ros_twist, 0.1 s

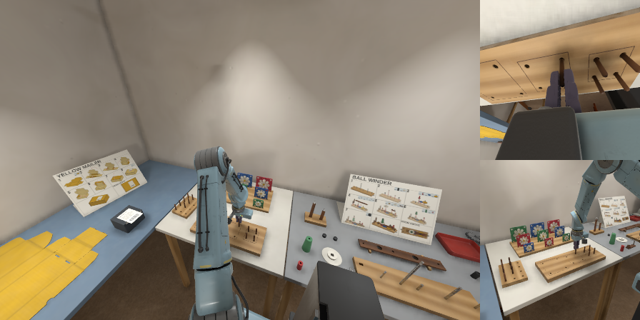R 189 -475 77, 0 0 -100, -100 -1 0, 6. Base. Camera -29 99 816, 30 -82 -50, -94 -34 0

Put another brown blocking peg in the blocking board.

twist: {linear: {x: 0.001, y: 0.001, z: -0.030}, angular: {x: 0.00, y: 0.00, z: 0.00}}
gripper: {position: 0.000}
cmd_vel: {linear: {x: 0.000, y: 0.000}, angular: {z: 0.00}}
